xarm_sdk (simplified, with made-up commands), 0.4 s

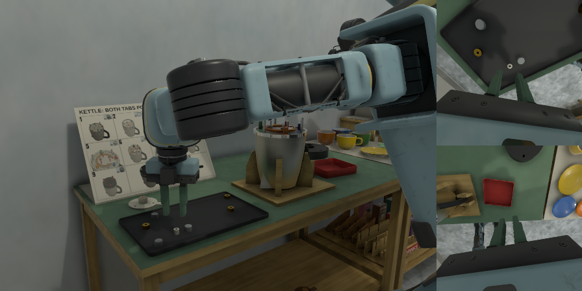R 393 -329 297, -1 0 -100, 1 -100 0, 16. L 435 430 66, -1 0 -100, -80 -60 1, 29. Base. Camera -159 874 395, 69 -68 -23, -70 -71 0
right.set_servo_cartesian([393.1, -328.9, 297.0, -179.9, 0.7, 0.4])
right.set_gripper_position(123)
left.set_servo_cartesian([435.2, 430.4, 66.4, 179.6, 0.4, -53.5])
left.set_gripper_position(223)
base.move(0.0, 0.0, 0.0)

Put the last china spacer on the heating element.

right.set_servo_cartesian([393.0, -329.0, 296.7, -179.9, 0.7, 0.4])
left.set_servo_cartesian([435.0, 430.3, 50.3, 179.6, 0.4, -64.3])
